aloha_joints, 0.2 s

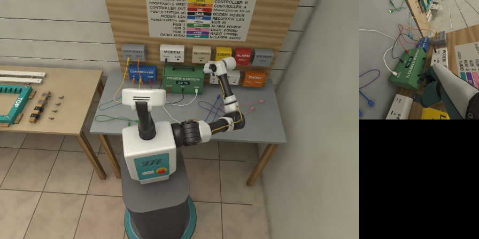R joints 32 57 102 73 -83 -59, 528 -452 1107, 45 -29 -85, 47 88 -5, 14, tips 15 26 124, 15 68 126, 6 43 74, -10 40 66, -22 39 59. Torso joints 373. Base. Camera -564 -7 2168, 59 -14 -80, -21 -98 1
[0.561, 0.998, 1.779, 1.277, -1.444, -1.029, 0.15, 0.015, 0.026, 0.124, 0.015, 0.068, 0.126, 0.006, 0.043, 0.074, -0.010, 0.040, 0.066, -0.022, 0.039, 0.059, 0.373, 0.000, 0.000, 0.000]

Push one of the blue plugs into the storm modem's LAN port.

[0.502, 1.005, 1.636, 1.289, -1.374, -1.132, 0.15, 0.015, 0.026, 0.124, 0.015, 0.066, 0.125, 0.006, 0.043, 0.074, -0.010, 0.040, 0.066, -0.022, 0.039, 0.059, 0.373, 0.000, 0.000, 0.000]
